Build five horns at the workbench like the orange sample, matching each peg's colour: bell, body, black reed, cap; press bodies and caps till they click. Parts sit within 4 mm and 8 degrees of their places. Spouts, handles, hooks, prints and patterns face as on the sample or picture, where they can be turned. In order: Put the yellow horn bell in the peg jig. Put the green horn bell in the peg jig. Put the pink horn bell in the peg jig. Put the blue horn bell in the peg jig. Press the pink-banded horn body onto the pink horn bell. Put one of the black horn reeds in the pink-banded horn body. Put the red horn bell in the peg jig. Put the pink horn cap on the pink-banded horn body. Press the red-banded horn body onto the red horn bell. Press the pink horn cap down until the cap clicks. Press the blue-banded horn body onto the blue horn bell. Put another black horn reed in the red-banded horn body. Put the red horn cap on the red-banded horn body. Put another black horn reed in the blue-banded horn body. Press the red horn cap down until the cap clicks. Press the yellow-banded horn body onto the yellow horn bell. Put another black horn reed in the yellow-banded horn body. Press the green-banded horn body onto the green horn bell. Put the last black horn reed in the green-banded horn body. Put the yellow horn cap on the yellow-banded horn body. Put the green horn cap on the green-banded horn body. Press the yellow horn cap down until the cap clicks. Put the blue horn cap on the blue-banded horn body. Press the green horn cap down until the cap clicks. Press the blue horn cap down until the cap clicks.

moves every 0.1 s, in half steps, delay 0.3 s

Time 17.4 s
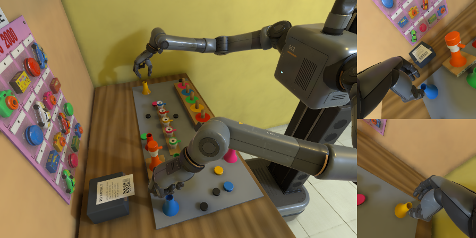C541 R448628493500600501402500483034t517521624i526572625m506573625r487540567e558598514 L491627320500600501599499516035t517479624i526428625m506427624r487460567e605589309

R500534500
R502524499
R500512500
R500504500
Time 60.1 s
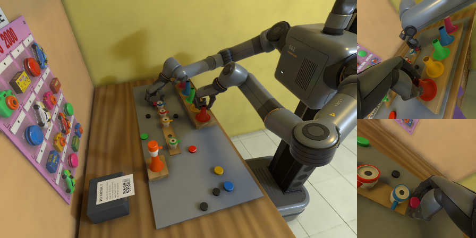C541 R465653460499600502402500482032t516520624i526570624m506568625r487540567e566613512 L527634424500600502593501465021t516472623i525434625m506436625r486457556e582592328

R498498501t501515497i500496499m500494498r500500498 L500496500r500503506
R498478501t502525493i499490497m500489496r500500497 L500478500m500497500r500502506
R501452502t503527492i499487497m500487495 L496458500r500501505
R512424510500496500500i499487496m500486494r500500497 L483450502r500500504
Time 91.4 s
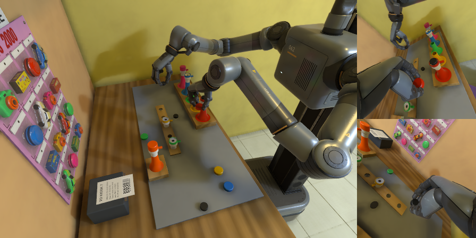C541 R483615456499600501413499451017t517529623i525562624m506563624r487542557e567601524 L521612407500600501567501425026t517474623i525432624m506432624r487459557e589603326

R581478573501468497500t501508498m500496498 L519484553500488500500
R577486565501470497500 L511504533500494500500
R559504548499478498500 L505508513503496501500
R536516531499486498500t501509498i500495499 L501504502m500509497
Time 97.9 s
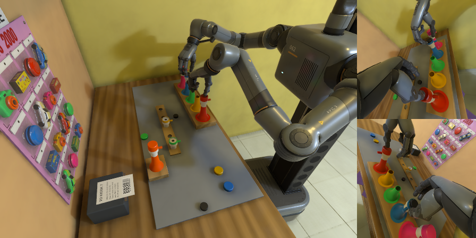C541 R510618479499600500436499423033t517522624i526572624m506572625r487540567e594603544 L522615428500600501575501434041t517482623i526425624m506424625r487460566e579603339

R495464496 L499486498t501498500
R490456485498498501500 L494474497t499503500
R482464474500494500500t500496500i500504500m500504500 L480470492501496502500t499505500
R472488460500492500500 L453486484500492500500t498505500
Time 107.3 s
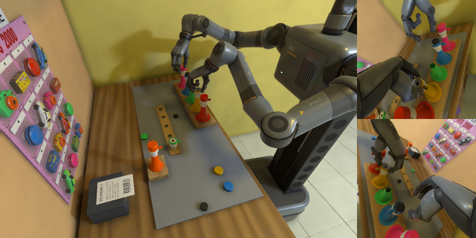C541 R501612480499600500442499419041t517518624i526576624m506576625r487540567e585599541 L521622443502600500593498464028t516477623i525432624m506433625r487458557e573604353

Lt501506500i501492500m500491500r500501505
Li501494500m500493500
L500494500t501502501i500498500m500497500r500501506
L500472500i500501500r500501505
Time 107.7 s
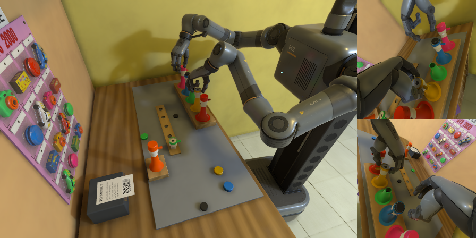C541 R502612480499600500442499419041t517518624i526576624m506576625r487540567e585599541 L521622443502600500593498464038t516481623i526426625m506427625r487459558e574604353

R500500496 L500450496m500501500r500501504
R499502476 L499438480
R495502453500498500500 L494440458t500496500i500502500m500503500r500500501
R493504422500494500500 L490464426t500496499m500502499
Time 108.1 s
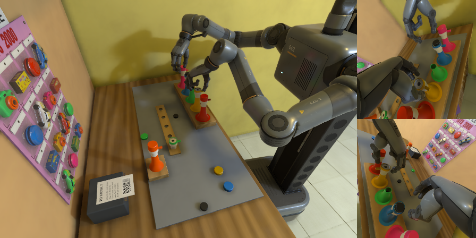C541 R502612479499600500442499419041t517518624i526576624m506576625r487540567e585599541 L521616442502600500593498464043t517483624i526424625m506423625r487460565e572602353

R490504404500492500500 L486492401t501484497i499507499m500507498r500500499
R489504393500492500500 L488512391t500499500i500501500m500501500r500500501e542510421
R489504393501494502500 L490520390498500501500t500490498i500505499m500505499r500500499
R491506392501494502500 L492524394t499506501i500499500m500499501r500500501
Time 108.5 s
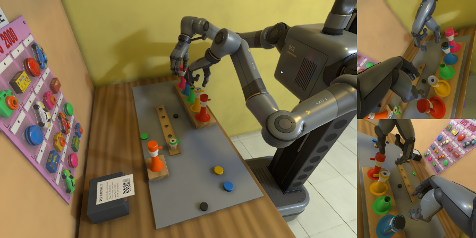C541 R500613465499600500445499417041t517518624i526576624m506576625r487540567e577600535 L519609428502600500593498464034t517477623i526427624m506427624r487460566e575601344

R492508394500492500500 L492524394
R490508395500492500500 L493522393i500498501
R489510393498494501500 L495524392
R491510392498494501500 L495524392500498500500
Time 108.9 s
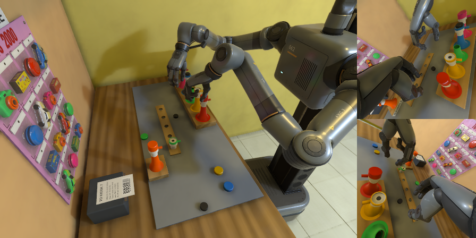C541 R498614441499600501449500414041t517518624i526576624m506576625r487540567e565601522 L517613404501600500593499464031t517476623i526429624m506429624r487460566e587603328

R492512394500492500500 L498524393
R490514395501492502500 L499526394
R490518395499494503500 L500526394
R491522396498494501500 L500526394
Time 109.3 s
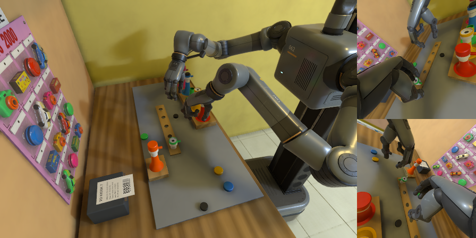C541 R496616418500600501454501411041t517518624i526576624m506576625r487540567e556601506 L516618381501600500593499465034t517478623i526428625m506428624r487460567e601605317

R490528399500492500500 L502526393
R490538404500494500500 L503528394
R492544416498496501500 L504530396
R493546445498496501500 L506532395
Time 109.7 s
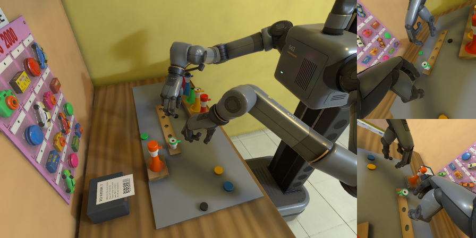C541 R493621395499600502459502409041t517518624i526576624m506576625r487540567e551599487 L516624357501600501594499465034t517478623i526428625m506428624r487460567e614604309

R494542471 L507532397
R498526492 L509536401
L509538409
L508538433
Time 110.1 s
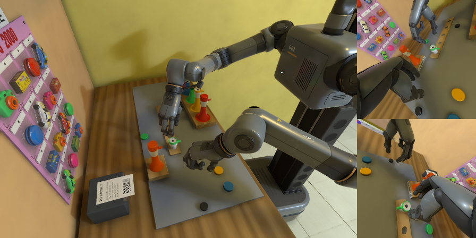C541 R492630381499600502462502408041t517518624i526576624m506576625r487540567e551600475 L517631334501600501594499465034t517478623i526428625m506428624r487460567e624602306

L504534460500498500500
L502520483
R498500501 L500506496498500501500
hold
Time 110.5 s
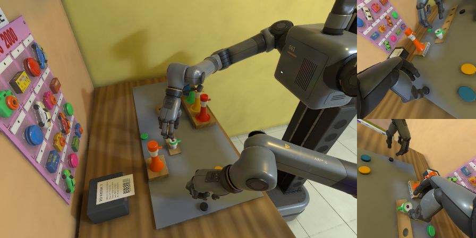C541 R492631381499600502462501408041t517518624i526576624m506576625r487540567e551600475 L518639319501600501594500465034t517478623i526428625m506428624r487460567e628603305

hold
hold
R503520501 L499522503
R501540502500498500500 L497542504
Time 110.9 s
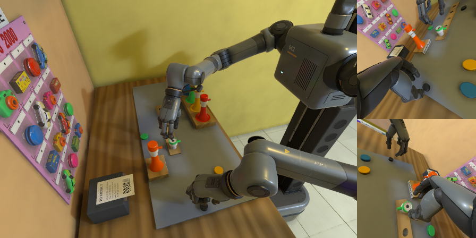C541 R492632381499600502462501408041t517518624i526576624m506576625r487540567e551600475 L518640319500600500594500465034t517478623i526428625m506428624r487460567e629603305

R500546500 L496550502501500502500
R500540500 L498546501
R501532502 L500538500
R501524502 L502526499
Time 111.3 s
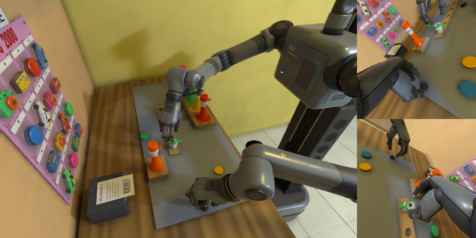C541 R492638382499600502463501407041t517518624i526576624m506576625r487540567e552603475 L518647319500600501594500465034t517478623i526428625m506428624r487460567e629606306

R501514502 L501514502
R500504500
hold
hold
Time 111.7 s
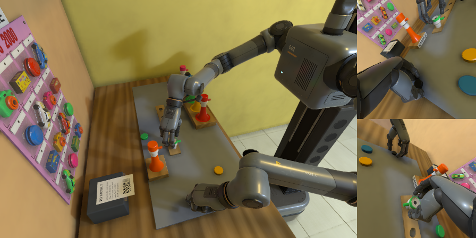C541 R492644382499600502463501407041t517518624i526576624m506576625r487540567e553605475 L518653319499600501594501465034t516479623i526428625m506428624r487460567e629608307

Lt501499500
Rt500504500i500498500m500497500 Lt501497500i500503500m500502500
Rt500509500i499492500m500491500 Lt501495500i499505500m500504500
R498502501t500513500i499489500m500488500 L500506500m500505500
Rt500511500i499489500m500489500 Li499506500m500505500
Rt500506498i500499499m500497498 Lt500495500i499506500m500505500
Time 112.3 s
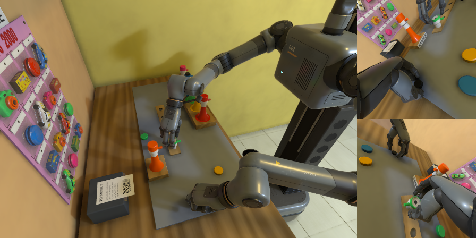C541 R492643382499600501463501407035t517521624i526574624m506573625r487540567e553605475 L518653319500600501594501465033t516479623i526429625m506430624r487460567e629608307

Rt502522493i500493498m500490495r500500498 Lt500495500m500504500
R499500498t504537484i499486495m500484491r500500497 Lt500494500
R499478498t503531488i499487496m500485493 Lt501492499
R500452500t502526490i499488496m500486494r500500497 L500504500
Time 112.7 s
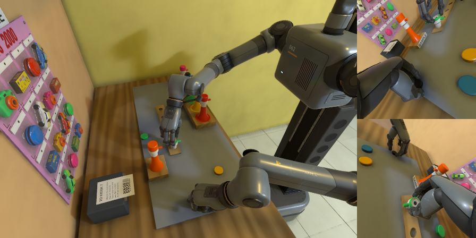C541 R492644382499600501463501407027t517525624i525568624m506569625r487540566e553605475 L518653319500600501594501465026t516478624i525435625m506436624r487460567e629608307

R500428509t503525491m500485494r500500497 L500486500t502483496i500506498m500506498r500500499
R505414522 L497460504500502500500t503472491i499512495m500511495r500500497
R514418549t503528490i499487497m500484494r500500497 L499430514500504500500t502475491i499515495m500512495
R524432576 L503412528500506500500t501484496i499511497m500508497r500500497
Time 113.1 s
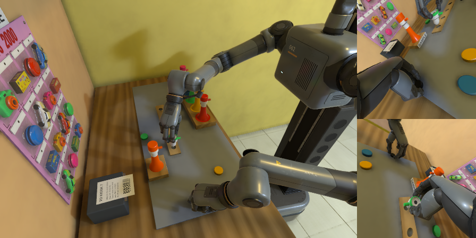C541 R492635382499600502463501407025t517527623i525568624m506569624r487540562e552602476 L518652319500600501594500465018t517472623i525437625m506437624r487460567e629608307

R526452593500498500500t504531488i499485496m500483493r500500497e506498585 L505408545500508500500t501489497i499508498m500506498r500500497
R527466599t504535485i499483495m500481492r500501498 L507418560500512500500t502490497i499507498m500505498r500500497
R528474601t505537484i499482494m500480492r500501498 L509430572500516500500t502492498i500505499m500504499r500500497e486476494
R530474600 L511442580500518500500t501494499i500504499m500502499r500500497
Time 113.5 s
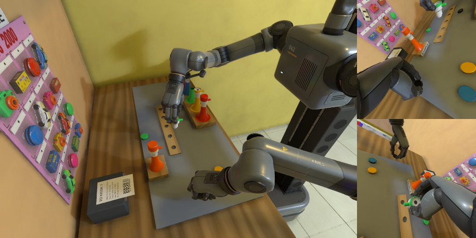C541 R497619396498600501463500407025t517527623i525568624m506569624r487540559e551600490 L518635324500600501592500461016t516471623i525439625m506438624r487460563e627602305

R530476600m500480491r500501499 L513452588500520500500t501495499
R530476600 L514458592502520499500t501496499i500504499r500499498
R529478602 L515462594502520499500i500503499
R529480602 L517464593501518502500m500501500r500498500
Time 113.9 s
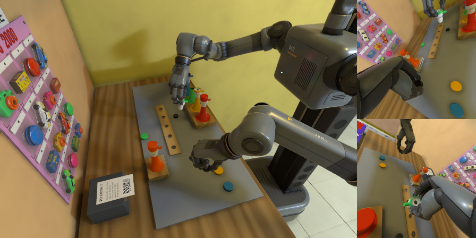C541 R503614418498600501463500407025t517527623i525568624m506569624r487541557e557602508 L520622342500600500586500449017t517472623i525439625m506438624r487460559e623598305

R529480602501498497500 L518466590501518502500t500494499m500502500
R531482601 L520470585502518499500t500493498i500504498m500503499r500499500
R530490600 L515476567502514499500t500492498r500499499
R526500593 L510484545500510500500r500499498
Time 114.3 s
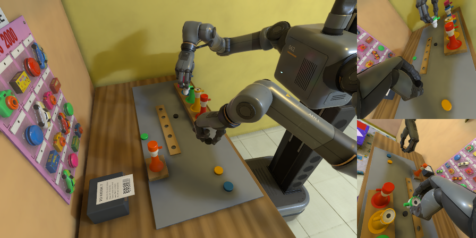C541 R509609440499600501463500407025t517527623i525568624m506569624r487542557e567601525 L524614362499600501578501438018t517472623i525439625m506438624r487458559e616598307

R519510567 L505490522t501491498i500505499m500504499
R512518541 L501498506t502488497i499507498m500505498
R506516520t505534485i499484495m500482492r500501499 L499502498502500499500
Rt504528489i499487496m500485494 Lm500506498
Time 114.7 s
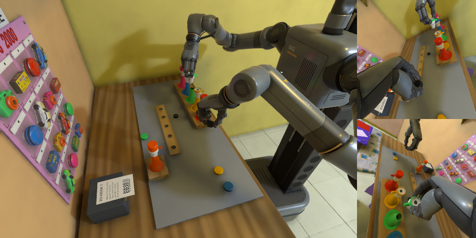C541 R515608459499600501463500407025t517527623i525568624m506569624r487542557e579600536 L526610373500600500573501432017t516472623i525439624m506438624r486457557e611598308

Rt503526491i499488497m500486495 Lm500505498
hold
Rt503526491 Lt501489497
Lt501490498i500506499
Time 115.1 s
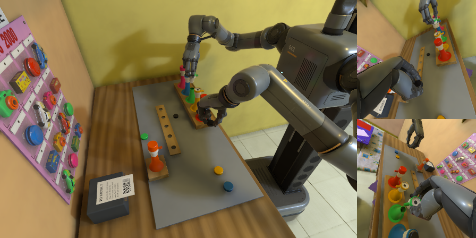C541 R515610461500600501464501407025t517527623i525568624m506569624r486543556e581601538 L526610372500600501573501432017t517472623i525439624m506439624r486457557e611598308

hold
hold
R501520502503496496500 Lt501492499i500505499m500503499
R501538502506496495500 Lt501494499i500504499m500502499
R498542501504496495500 Lt500495499i500503499m500501499r500501501
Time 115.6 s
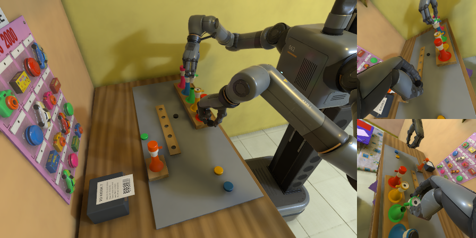C541 R515610461500600501464501407025t517527623i525568624m506569624r486543556e581601538 L526610372500600501573501432017t517472623i525439625m506439624r486457557e611598308

R500536500 Lt500496499i500502499m500501500r500501502
R502528499 Lt500497499m500501500r500501503
R502518499 Lt501498499m500501500r500501504
R501508502 Li500502500
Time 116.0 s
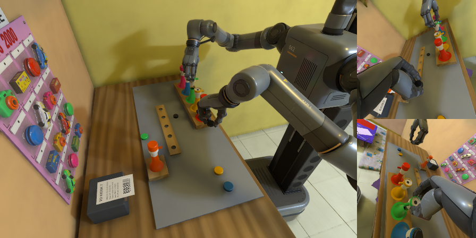C541 R515618462503600504466505406025t517527623i525568624m506569624r486543556e582603537 L526610372500600501573501432018t517472624i525439625m506438624r486457557e611598308

R500502500 Lt501497499r500501503
R500500500 Lt501493499i500503499m500503499r500500501
Lt500492499i500505499r500500498
Lm500504499
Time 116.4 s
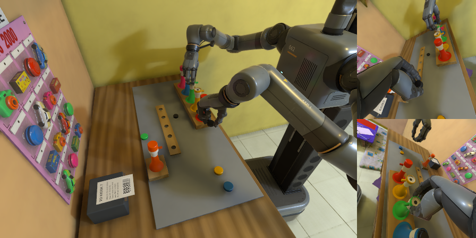C541 R515621462503600504466504406025t517527623i525568624m506569624r486543556e583604538 L526610372500600501573501432019t517473623i525439625m506438625r487459561e611598308

R500504500 Lm500503499
R498510501 Lt501495499i500504499r500499498
R498516501 Lt501496499i500503499m500502499r500499499
R498522501t504529489i499486496m500484494 Lt501497499i500502499m500501499r500500501
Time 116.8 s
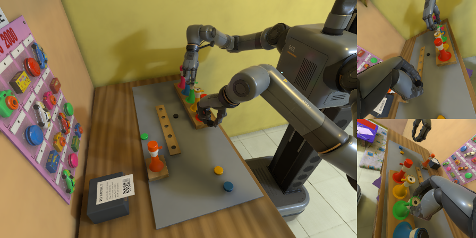C541 R515621462503600504466504406025t517527623i525568624m506569624r486543556e583604538 L526610372500600501573501432017t516472624i525439625m506438625r487459560e611598308

R496530502t504533487i499483495m500482493 L498500501t500497499r500501503
R495536503t505537483i499482494m500481492 Lt500498500r500501503
R495538503m500481492 Lr500501503
R495540503 Lt501495499r500500501
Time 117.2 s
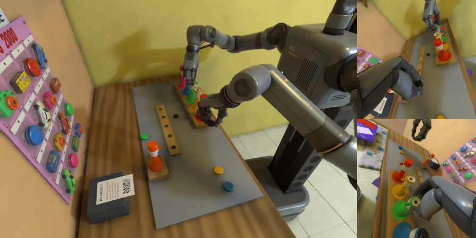C541 R515622461502600503466504406025t517527623i525568624m506569624r486543556e583605537 L527610372500600501573501432018t517473624i525439625m506438624r487458560e611598308

hold
R496536505 Lt501496499m500501500
R497526504
R497516504 Lt500496499
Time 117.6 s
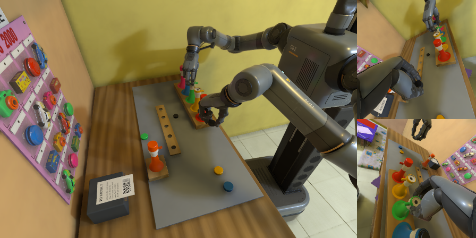C541 R515622461501600503466503406024t517527622i525568623m506568623r486543556e583605537 L527610372499600501573501432018t517473624i525439625m506438624r487459562e611598308

R497516504
R499516503
Lm500502499r500500499
Li500503499
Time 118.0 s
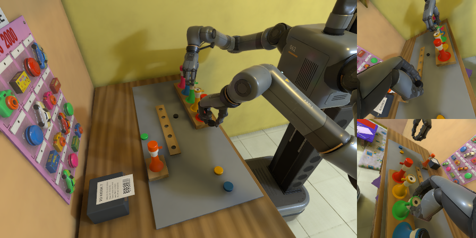C541 R515622461502600503467504406025t517527622i525568623m506568624r486543556e583605537 L527610372500600501573501432018t517473624i525439625m506438624r487459562e611598308

Rt503529490i499487497m500486495 L496502505
R501510502t501510498i500495499m500495499 L490502519500502500500t501495499
R501504502t500499500i500501500m500501500 L483502541500504500500t501494499i500503499m500502499r500500499
R501502502t500499500i500501500 L482502564500506500500t501493499r500499498
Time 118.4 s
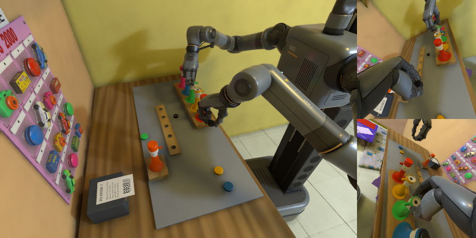C541 R515622461502600503466504406025t517527622i525568624m506568624r486543556e583605537 L527610372500600501573501432018t517473623i525439625m506438624r487459562e611598308

R501502502t500499500i500502500m500502500 L486500582500508500500i500504499m500503499
R501500502t500498500i500502500m500502500 L499500589500510500500r500499498
Rt500493500i501506500m500505500r500499502 L511500585499508503500t500494499
Rt500493500i501508500m500506500r500499505 L516500564501506502500t500495499i500503499m500502500
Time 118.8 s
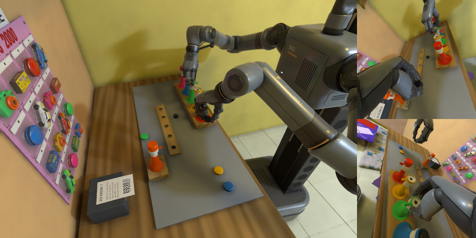C541 R515622461503600504466504406029t517524623i526570624m506570624r486543556e583604538 L524610383500600501570501429018t517472624i525439625m506438624r487458560e602599314

Rt500495501i501506501r500499505 L514500544t500496499m500501500r500501501
Ri500501501m500501501r500499505 L509502522500502500500t501497499i500502499r500501502
R502494499r500499505 Lr500501503
R502476499m500499500r500499505 Lt501498500
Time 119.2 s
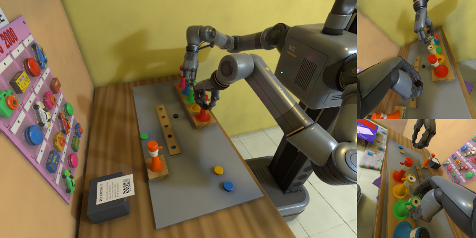C541 R515622462503600504466504406041t517518623i526576624m506576624r487542559e583604538 L526610399500600501566501425018t516473624i525439625m506438624r487458559e595600319

R499458498 Lt500495499r500500502
R493450490500496500500 Lt500493499i500504500m500503499r500499500
R484456479500488500500t500503500i500497500m500497500 Lr500499498
R472484463498480501500t500504500m500498500 Li500504499
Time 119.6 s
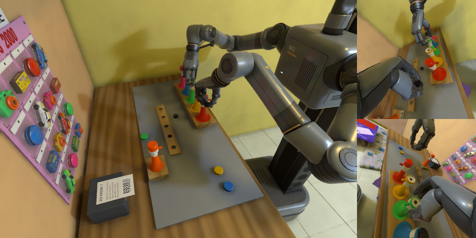C541 R515619462503600504466504406042t517517624i526576625m506576625r487541565e582603537 L526610401500600501566501425019t517474624i525439624m506438624r487459562e595600319

R460514449497474499500t501516497i499492498m500493498r500500498 Lt501495499i500503499m500502499
R453540441498468501500t500501500i500499500m500499500r500500501 Lt501496499
R450556440497466504500t501510498i500494499m500494499r500500499 Lt501497499i500502499m500501499r500501501
R452566439497468504500t500495501i500502501m500501501r500500501 Lr500501502
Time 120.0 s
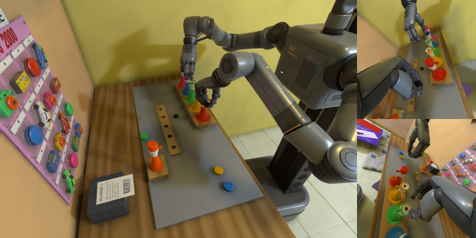C541 R511612456502600503477504403037t517520624i526574625m506574624r487541566e572601530 L526610401500600501566501425017t516473624i525439625m506439624r487458560e595600319

R455570440496468502500t500496501 Lt500498500m500501500r500501503
R459572447496472502500 Lt500496500
R463572456497476504500i500501500 Lt500492498i500504499m500503499r500499500
R476562472499484503500 Lt501492498i500503499r500499498
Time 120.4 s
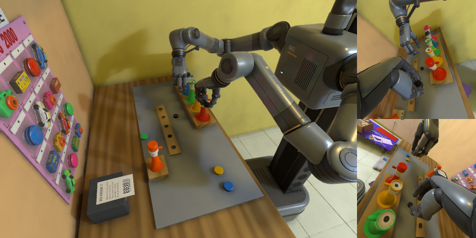C541 R500625442501600502502502400027t517526623i526570624m506570624r487541566e562604515 L526610401500600501566501425018t517473624i525439625m506438624r487459561e595600319

R488546486499492503500 Lt501495499m500502499
R497524495 Lt501496499
Lt500497499r500501500
Lt500496499
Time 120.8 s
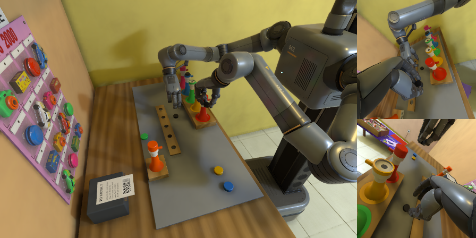C541 R494639434500600501517501402033t517522624i526572625m506571624r487541566e558606506 L526611400500600501566501425017t517472624i525439625m506438624r487458561e595600319

Lt500495499i500502500
Lt501492498i500503499m500503499
Lt501491498i500504499r500499498
L500498500t501492499
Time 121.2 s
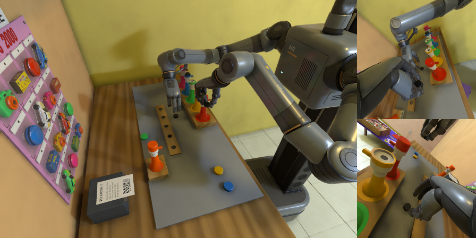C541 R494641434499600501518501402033t517522624i526572625m506571624r487541566e558607506 L526610401500600501566501425018t516473623i525439624m506439624r487459561e595600319

Lt501493499r500499498
Lr500499498
Lt501494499i500503499r500500499
R500510500 Lt500496499m500502499r500500501
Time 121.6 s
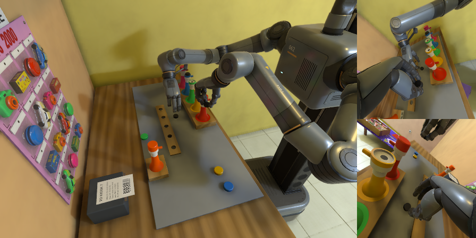C541 R494641434499600501518501402033t517522624i526572625m506571624r487541566e559607506 L526610401500600501566501425017t517472624i525439625m506438624r487458559e595600319

R498532501 Lt500497500i500502500m500501500r500501502
R498546501 Lr500501503
R500546500 Lt500497500r500501503
R499538498 Lt501498499r500501503
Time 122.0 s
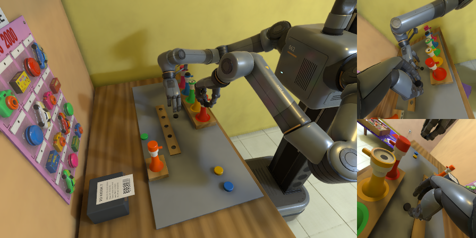C541 R494642434499600501518501402033t517522624i526572625m506571624r487541566e559608505 L526610400500600501566501425018t517473624i525439625m506438624r487458559e595600319

R500530500
R500520500 Li500501499r500500502
Lt500498500m500501500
hold
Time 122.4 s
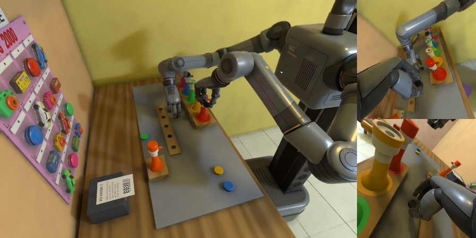C541 R493652434499600501518501402033t517522624i526572625m506571624r487541566e560611504 L526610401500600501566501425019t517473624i525439625m506438625r487459562e595600319

Lt500495499i500502499m500501499
Li500502500r500500499
R500502500t500506500i500495500m500496500 Lt500496499
R500504500 Lt500496499
